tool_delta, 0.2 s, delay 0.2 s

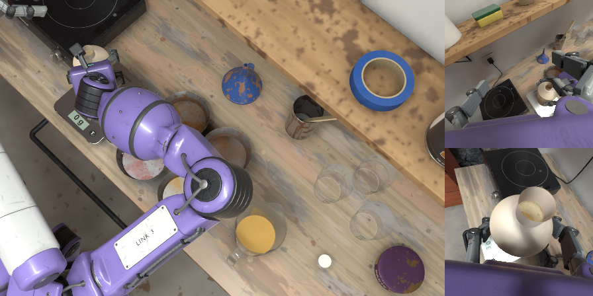R -264 1100 565, -20 74 64, 96 3 27, 86. L -325 837 635, 78 53 33, 38 0 -92, 128. Camera 2148, 4 95 31, 100 -4 0

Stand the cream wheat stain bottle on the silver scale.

R482500530499500497529 L500501500500500500500
